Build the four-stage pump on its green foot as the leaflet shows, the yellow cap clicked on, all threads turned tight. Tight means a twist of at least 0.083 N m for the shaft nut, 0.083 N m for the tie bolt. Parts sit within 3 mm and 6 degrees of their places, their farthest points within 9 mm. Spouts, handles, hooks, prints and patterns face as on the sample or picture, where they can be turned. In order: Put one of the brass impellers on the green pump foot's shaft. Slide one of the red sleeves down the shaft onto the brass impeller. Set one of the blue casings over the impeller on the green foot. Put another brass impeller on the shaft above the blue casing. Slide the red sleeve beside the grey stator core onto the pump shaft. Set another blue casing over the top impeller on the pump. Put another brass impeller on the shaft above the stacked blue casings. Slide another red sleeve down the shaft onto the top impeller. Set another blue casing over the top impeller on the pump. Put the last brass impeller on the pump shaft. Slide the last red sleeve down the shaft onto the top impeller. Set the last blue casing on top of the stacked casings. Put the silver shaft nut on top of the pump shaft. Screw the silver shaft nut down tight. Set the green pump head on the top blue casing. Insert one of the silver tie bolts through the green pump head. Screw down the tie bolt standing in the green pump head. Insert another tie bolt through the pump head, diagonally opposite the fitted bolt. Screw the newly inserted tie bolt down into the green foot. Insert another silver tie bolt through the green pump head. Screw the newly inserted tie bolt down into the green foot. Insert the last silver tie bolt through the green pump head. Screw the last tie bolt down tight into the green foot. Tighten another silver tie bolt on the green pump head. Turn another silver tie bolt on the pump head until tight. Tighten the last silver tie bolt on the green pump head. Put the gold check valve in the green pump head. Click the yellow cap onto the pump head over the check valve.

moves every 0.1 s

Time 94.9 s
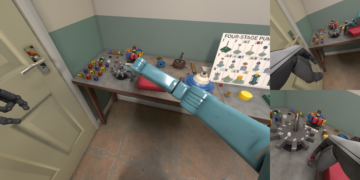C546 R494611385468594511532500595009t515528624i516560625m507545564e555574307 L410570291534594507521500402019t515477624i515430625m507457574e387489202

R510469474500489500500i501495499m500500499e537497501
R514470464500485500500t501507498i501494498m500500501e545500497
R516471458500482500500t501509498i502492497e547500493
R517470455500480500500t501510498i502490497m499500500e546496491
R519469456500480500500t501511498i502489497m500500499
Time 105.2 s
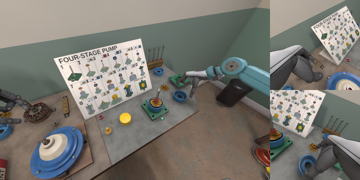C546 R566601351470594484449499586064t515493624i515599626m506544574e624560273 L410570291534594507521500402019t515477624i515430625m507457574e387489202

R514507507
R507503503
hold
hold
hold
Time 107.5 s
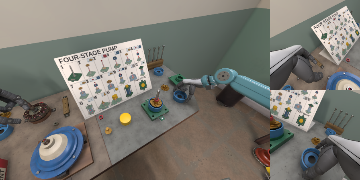C546 R565613350470594483450500587053t515501625i515594626m506544574e623563273 L410571291534594507521500402019t515477624i515430625m507457574e387489202

Rt500504500i500498500
Rt500504500
Ri500498500
Rt500504500
Ri500498500
Rt500499500
Rt500502500
Rt500509500i500493501m500500498
Rt501516500i501487501m500500497
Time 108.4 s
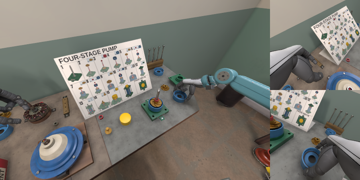C546 R565613350470594483450500587047t515505625i515591626m506544574e623563273 L410571291534594507521500402019t515477624i515430625m507457574e387489202

Ri501486501
Rt501515499i501485500m500500497
Rm500500497
Rm500500497
Rm500500497
hold
R500495500i500486500m500500497
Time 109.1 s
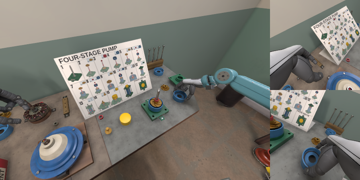C546 R565613350470594483450500587045t515507624i516590626m506544567e623563273 L410571291534594507521500402019t515477624i515430625m507457574e387489202

R500485500
R497474498m500500497
R491465495500500499500
R485459493
R479455490m500501498
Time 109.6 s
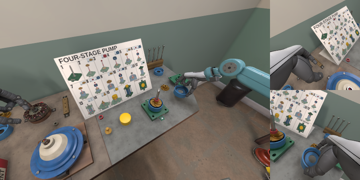C546 R562599348471594483450500587045t515507624i515590626m507544564e624559274 L410571291534594507521500402019t515477624i515430625m507457574e387489202

R476453488
R475452488500500501500
R473454487
R470457485
R467463484
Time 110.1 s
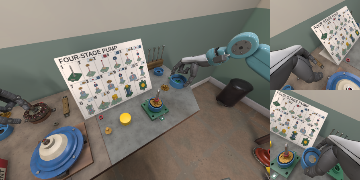C546 R548575341470594484450500587046t515507624i515590626m507545562e622556279 L410571291534594507521500402019t515477624i515430625m507457574e387489202

R463471482
R462482482
R464492483
R470501485
R476506488
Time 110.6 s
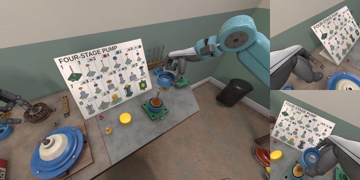C546 R530567332470594483450500587046t515507624i515590626m507545562e613557289 L410571291534594507521500402019t515477624i515430625m507457574e387489202

R483510492
R491512496
R498510498
R500505499
hold
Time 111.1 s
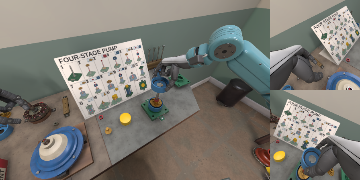C546 R526572330470594483450500587046t515507624i515590626m507545562e612560290 L410571291534594507521500402019t515477624i515430625m507457574e387489202

hold
hold
R501501499
R501503499
R501505499
R500508499
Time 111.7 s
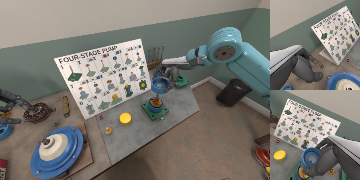C546 R526573329470594483450500587046t515507624i515590626m507545562e612560289 L410571291534594507521500402019t515477624i515430625m507457574e387489202

R500511500
R500514500500500499500e504501496
R500517500
R500520500
R500523500
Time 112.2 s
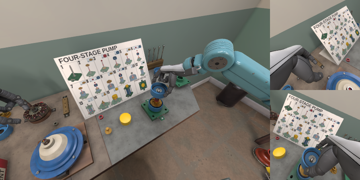C546 R526581329471594483450500587046t515507624i515590626m507545562e614562287 L410570291534594507521500402019t515477624i515430625m507457574e387489202

R500524500
R500523500
R500520500
R500518500
R500517500
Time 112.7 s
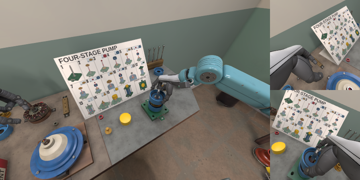C546 R526592329471594483450500587046t515507624i515590626m507545562e615566284 L410570291534594507521500402019t515477624i515430625m507457574e387489202

R500515500
R500512500
R500509500
R500508500
hold
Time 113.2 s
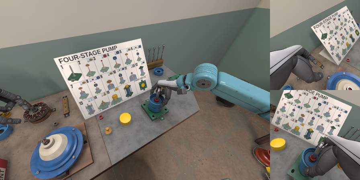C546 R526598329471594483450500587046t515507624i515590626m507545562e615568282 L410570291534594507521500402019t515477624i515430625m507457574e387489202

Rt499514499i501486500
hold
hold
R500501500t500507500i500493500
Rt501500500i499500500
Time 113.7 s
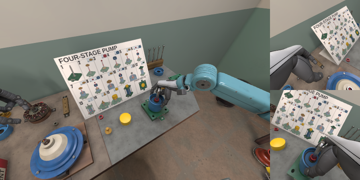C546 R526599329471594483450500587046t514507624i515591626m507545562e615568282 L410570291534594507521500402019t515477624i515430625m507457574e387489202

Rt501499500i500501500
Rt501498500i500502500
Rt500498500i500502500
Rt500497500i500503500
Rt500492500i500505500m500499504
Rm500498507
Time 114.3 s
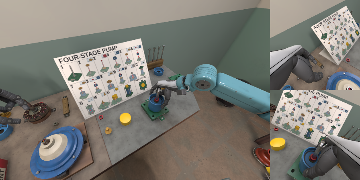C546 R526599329471594483450500587053t515502624i515596626m507545563e615568282 L410570291534594507521500402019t515477624i515430625m507457574e387489202

Ri500501500m500499509
Rm500499507
R502496501m500500505
R505488502
R510480506m500501502
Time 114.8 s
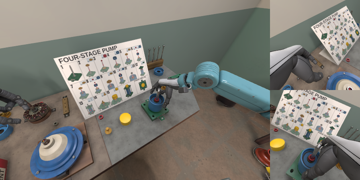C546 R527596330471594483450500587058t515497624i515597626m507543573e616567282 L410570291534594507521500402019t515477624i515430625m507457574e387489202

R516476510
R521482519500498500500t500507500i500495500
R522496531500496500500t500512500i500490500
R522509540500494500500t500513500i500489500
R521516543500493500500t500512500i500490500
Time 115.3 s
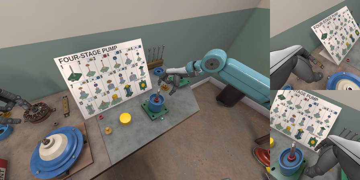C546 R538592344472594481444500583042t515508624i515586626m506544574e616564284 L410570291534594507521500402019t515477624i515430625m507457574e387489202

R520517543500492500500t500512500i500489500
R520518542500492500500t500511500i500489500
R519517540500493500500t500510500i500489500
R518516537501494500500t500499500i500498500
R516514533501495500500t500504499i500493499m500500499
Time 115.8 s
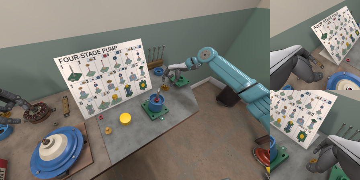C546 R546600363474594477435500576023t515520624i515573626m507544574e605567293 L410570291534594507521500402019t515477624i515430625m507457574e387489202

R514513529500495499500t500501500i500496500m499500500
R512510525500496499500t500504500
R510508521501497499500t500500501i500499500m500500501
R507506514501498500500t500506499i500493498m500500499
Rt500502500i500500499m500500501
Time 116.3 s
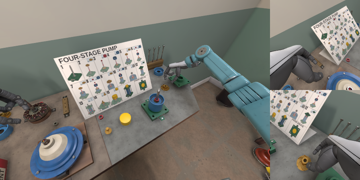C546 R552605376475594476429500571017t515524624i515567625m506544574e593565302 L410570291534594507521500402019t515477624i515430625m507457574e387489202

Ri500501500
Rm500500501
hold
R500501500
R498506498
R496511496500500499500
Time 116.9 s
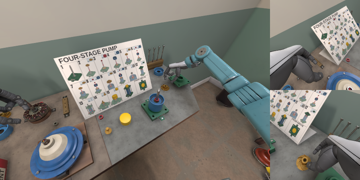C546 R552606376475594476429500571018t515524624i515570625m506544575e593566302 L410570291534594507521500402019t515477624i515430625m507457574e387489202

R495514494
R495515494
R495514495
R496512496
R496509496
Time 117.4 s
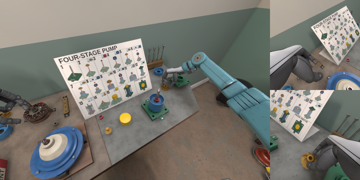C546 R549613373476594476429500571018t515524624i515570625m506544575e594570300 L410570291534594507521500402019t515477624i515430625m507457574e387489202

R497507497
hold
hold
R500501500t500503500i500498500
Rt500505500i500496500
hold
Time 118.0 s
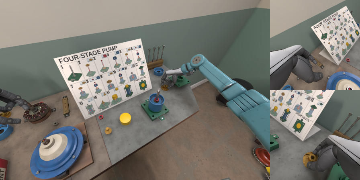C546 R549615372476594476429500571016t516525624i516569625m506544575e594571299 L410570291534594507521500402019t515477624i515430625m507457574e387489202

Rt500505500i500496500
Rt500505500i500496500
Ri499500500
Rt499501500i500499500
Rt500506498i501493498m500500498
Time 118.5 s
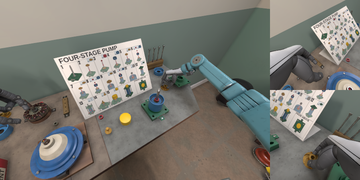C546 R549615372476594476429500571011t516530625i515567626m506544575e594571299 L410570291534594507521500402019t515477624i515430625m507457574e387489202

Rt500511496i502486496m500500497
Rt500515495i502483495m500500497
Rm500500497
Rm500500497
Rt501514496m500500497
Rm500500497
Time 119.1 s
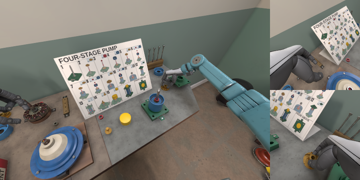C546 R549615372476594476429500571008t516531624i515564625m506544569e594571299 L410570291534594507521500402019t515477624i515430625m507457574e387489202

Rm500500497
hold
R500496500m500500497
R500487499
R498476497m500500497
R495469491500501500500t500512497i502489497m500501498e515489496
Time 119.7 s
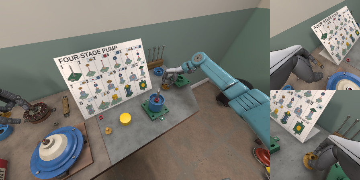C546 R548610371476594476429500571008t516531624i515564625m506544565e596570299 L410570291534594507521500402019t515477624i515430625m507457574e387489202

R491464484500503500500t500510497i502490497m500501498
R488461478500504500500t500512497i502488497
R486460474500504501500t501514496i502487496
R485459472500504501500i502486496
R484459471499504500500
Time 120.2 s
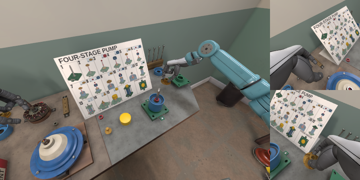C546 R542590360475594478434500575009t516531624i516564625m506545563e606564294 L410570291534594507521500402019t515477624i515430625m507457574e387489202

R484459471499504500500
R484461471500504501500
R484462471500504501500
R483466469499504500500
R483470469499504500500
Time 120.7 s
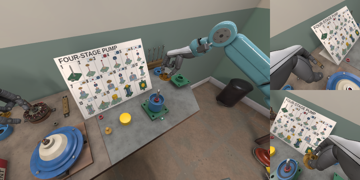C546 R534570344473594480440500580009t516531624i516564625m506545563e610558292 L410570291534594507521500402019t515477624i515430625m507457574e387489202

R483482470499503500500
R485497472500503500500
R487509477
R490515483499502501500
R494515490
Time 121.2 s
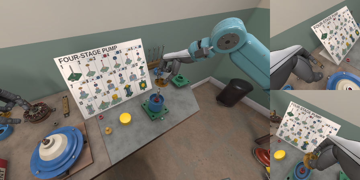C546 R527569331472594481445500583009t516531624i516564625m506545563e612557291 L410570291534594507521500402019t515477624i515430625m507457574e387489202

R498514495
R500509498
R500504500
hold
R500500500
R500500500
hold
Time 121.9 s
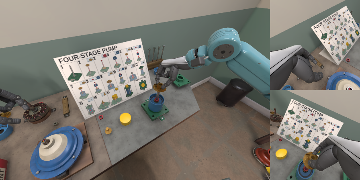C546 R526573330472594481445500584009t516531624i516564625m506545563e613559289 L410570291534594507521500402019t515477624i515430625m507457574e387489202

R500501500501497500500
R499501500501495499500
R500501501500494499500
R499502501500495500500
R500504500500497500500e502498498
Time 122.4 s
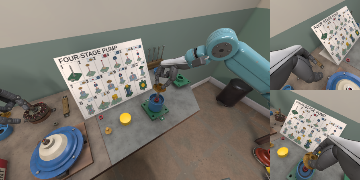C546 R526574330474594480439500579009t516531624i516564625m506545563e612559290 L410570291534594507521500402019t515477624i515430625m507457574e387489202

R500506499
R500509500
R500513500
R500516500
R500517500
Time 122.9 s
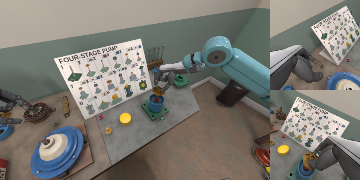C546 R526580330474594479438500579009t516531624i516564625m506545563e613561288 L410571291534594507521500402019t515477624i515430625m507457574e387489202

R500518500
R500517500
R500516500
R500514500
R500512500
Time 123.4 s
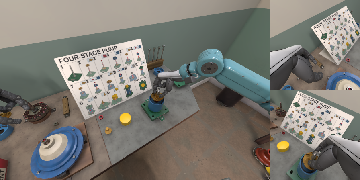C546 R526589330474594479438500579009t516531624i516564625m506545563e614564286 L410571291534594507521500402019t515477624i515430625m507457574e387489202

R500510500
R500509500
R500507500
R500504500
hold
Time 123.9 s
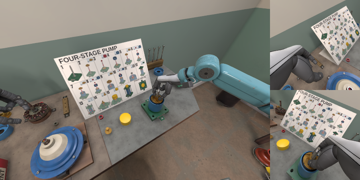C546 R526593330474594479438500579009t516531624i516564625m506545563e615565285 L410571291534594507521500402019t515477624i515430625m507457574e387489203

hold
Rt501507498i501493498
Rt499500500i500500501
Rt500499500i500501500
Rt500498500i500502500
R500502500t500498500
Rt500497500i500503500
Rt500492500i500507500m500499504
Rt499491500i499509500m500499506
Rt498491500i499509500
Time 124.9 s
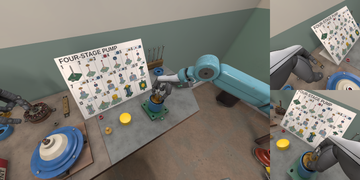C546 R526593330474594479438500579018t516524624i516570625m506544566e614565285 L410571291534594507521500402019t515477624i515430625m507457574e387489203

Rt498493500i499507500m500500506
R502496502t498496500m500500506
R505487504t500501500i500501500
R510477508t501506500i501497500
R514468511501502500500t501512499i501490499m500500498
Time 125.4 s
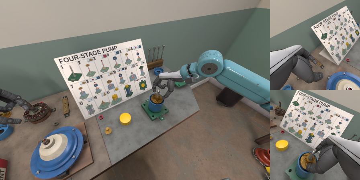C546 R528588331474594479438500579025t515520624i515575625m506544574e615563285 L410571291534594507521500402019t515477624i515430625m507457574e387489202

R513460510500506500500t500503500i500496500m500500501
R507453505500512500500t500499500i500501500
R496459500500516500500t500502500i500498500m500500501
R482476495500518500500t500498501i500499501m500500501
R471496491500519500500t500503500i500496500m500500499
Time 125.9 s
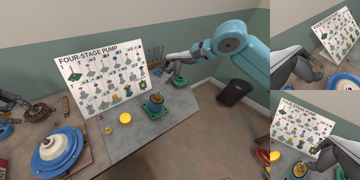C546 R528569334470594486457500590016t515525624i516570625m506544574e612557291 L410571291534594507521500402019t515477624i515430625m507457574e387489203

R463510488500519500500t500498500i499500500m500500501
R458518487500519501500
R455524487500519501500t500498500m500500501
R454527486500519500500
R454528485500518500500e444518522
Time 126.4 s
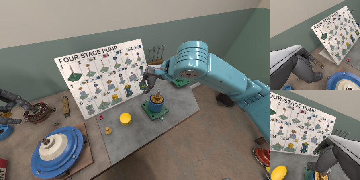C546 R506578327467594496490500599018t515524624i515570625m506543575e591565303 L410571291533594507521500402019t515477624i515430625m507457574e387489203

R454529486501518500500
R455529486501518500500
R454529486500518501500e440507508
R454529486500517501500e443494508
R456528487500517500500e444487506
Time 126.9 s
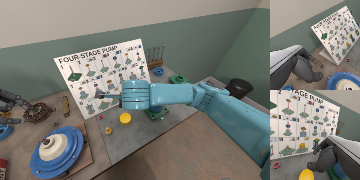C546 R482593320467594508522500598018t515524624i515570625m506543575e560569309 L410570291533594507521500402019t515477624i515430625m507457574e387489202

R459527487500516500500e446486502
R463523489500514501500e451486498
R469520491500513501500e457495492
R474517492500511500500e464503488
R478514493500508500500
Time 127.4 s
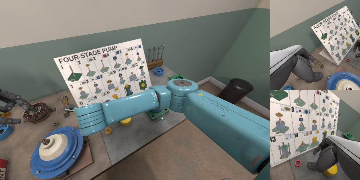C546 R464605314470594516546499589018t515524624i515570625m506543575e535566306 L410570291534594507521500402019t515477624i515430625m507457574e387489202

R484509495500505501500
R493505497
R499501499500501500500
hold
hold
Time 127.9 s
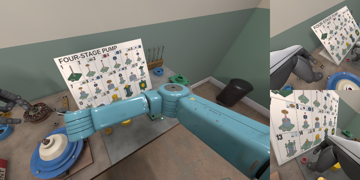C546 R460608313471594518550499586018t515524624i515570625m506543575e530567304 L410571291534594507521500402019t515477624i515430625m507457574e387489202

R497506502
R494511504
R493515504
R493515504
R493513504500499501500
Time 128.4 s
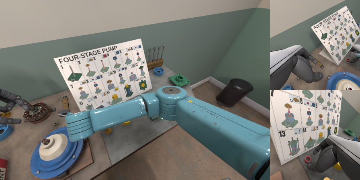C546 R457613315471594518550499586018t515524624i515570625m506543575e528569302 L410571291534594507521500402019t515477624i515430625m507457574e387489202

R495511503
R496509503
R497507502
R498504501
hold
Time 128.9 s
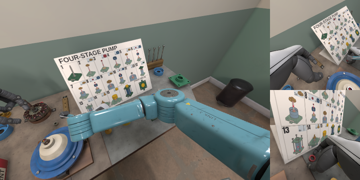C546 R455617316470594517550500587018t515524624i515570625m506543575e528571301 L410570291534594507521500402019t515477624i515430625m507457574e387489202

hold
Rt500502500i500498500
Rt500504500i500496500
hold
Rt500504500i500496500
Rt500504500i500496500
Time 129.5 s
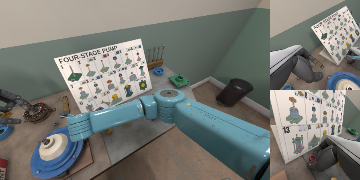C546 R455617316470594517549500587014t515526624i515566625m506543575e528571301 L410571291534594507521500402019t515477624i515430625m507457574e387489202

Rt500504500i500496500
Rt500505500i500496500
Rt500505500i500496500
Rt500506500i501496500
Rt500502500i500499500
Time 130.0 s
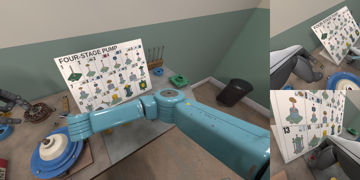C546 R455617316470594517549500587010t515528625i515562626m506543575e528571301 L410571291534594507521500402019t515477624i515430625m507457574e387489202

Rt500507498i501495498m500500499
Rt501512496i502490496m500500497
Rt501515496i502488496
Rt501514496m500500497
Rm500500497
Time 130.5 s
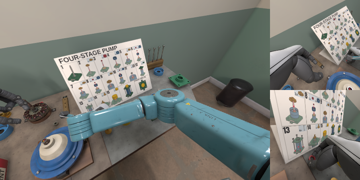C546 R455617316470594517549500587008t516529624i516561625m507544571e528571301 L410571291534594507521500402019t515477624i515430625m507457574e387489202

Rm500500497
Rm500500497
hold
R501496501m500500497
R502487501e500491505
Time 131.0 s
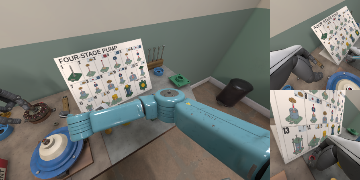C546 R455616316470594517550500587008t515530624i516561625m507544567e528571301 L410571291534594507521500402019t515477624i515430625m507457574e387489202

R508478502500497500500t500511497i501490497m500500497
R518473504500493500500t500507498i500494498m500500497
R530472506500488500500t500505499i500495499m500501498
R538474508500484500500t501506499
R543476509499482500500t501508498i501493498e560481518
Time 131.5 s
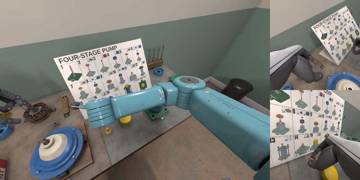C546 R469603318467594511532500595009t515530624i515562625m507545564e543564309 L410570291534594507521500402019t515477624i515430625m507457574e387489202

R544476509499481500500t501509498i501491497m500500499e564479513
R544475509500481499500t501510498i502489497e566479506
R543476509500481500500t501511497i502489496e567481499
R543476509500482500500t502513496i502488496e568480492
R544476509499482500500
